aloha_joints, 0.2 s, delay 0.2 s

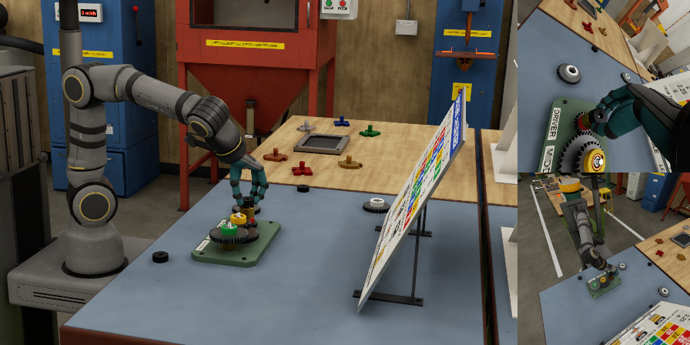R joints -35 -4 -52 104 33 70 -81, 424 -19 74, -2 -1 -100, 58 81 -2, 22, tips 11 23 104, 20 57 105, 5 57 105. Torso joints 358. Base. Camera 818 -1370 558, -25 92 -29, 96 27 1
[-0.607, -0.065, -0.909, 1.809, 0.581, 1.224, -1.410, 0.27, 0.011, 0.023, 0.104, 0.020, 0.057, 0.105, 0.005, 0.057, 0.105, 0.358, 0.000, 0.000, 0.000]

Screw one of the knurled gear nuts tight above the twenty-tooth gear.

[-0.186, -0.340, -0.200, 2.090, -0.191, 0.753, 0.209, 0.08, 0.015, 0.041, 0.098, 0.019, 0.048, 0.103, 0.005, 0.047, 0.102, 0.357, 0.000, 0.000, 0.000]
